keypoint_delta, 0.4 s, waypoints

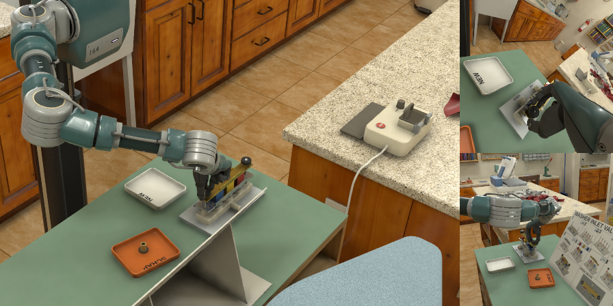R -1 1080 1309, 0 100 1, 29 -1 96, 29, tips 15 25 124, 24 69 125, 7 69 126, -10 40 66, -22 39 59. Base. Camera 2045, 3 59 80, 100 -5 0

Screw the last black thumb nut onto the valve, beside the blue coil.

R501501501546500501455501494t500500500i500499500m500500500r500501500l500500500 B500500500
